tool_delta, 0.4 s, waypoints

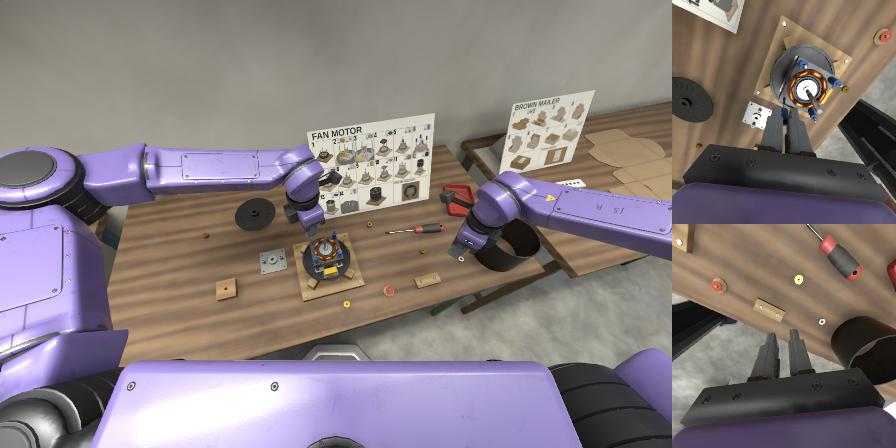R 309 542 271, 0 100 0, 61 0 80, 18. L -68 520 315, 0 100 0, 50 0 -87, 11. Base. Head 0 57. Camera 713, 0 84 54, 100 0 0

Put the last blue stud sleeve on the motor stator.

R500500500 L501500511500500500489 B500500500 E500499
